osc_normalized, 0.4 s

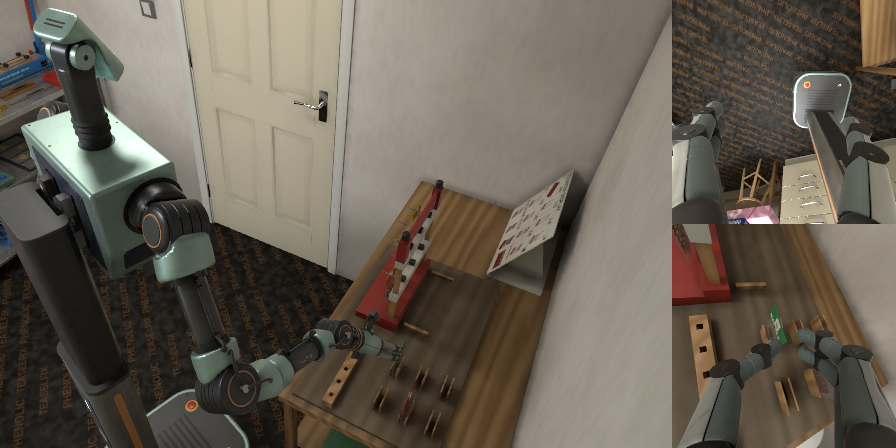R 471 -497 162, 70 -23 -68, 2 -94 35, 16, tips 0 -11 146, 12 23 147, -12 23 146. L 242 255 185, 0 4 -100, -5 -100 -4, 126, tips 0 75 145, 12 -74 147, -12 -74 147. Base. Camera -250 -943 1329, 55 51 -66, 71 -70 5

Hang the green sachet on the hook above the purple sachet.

[0.002, -0.074, -0.106, -0.008, 0.009, -0.026, 0.73, 0.000, 0.000, 0.000, 0.000, 0.000, 0.000, 0.000, 0.000, 0.000, 0.000, -0.002, 0.000, 0.000, 0.000, 0.000, -1.00, 0.000, 0.000, 0.000, 0.000, 0.000, 0.000, 0.000, 0.000, 0.000, 0.000, 0.000, 0.000]
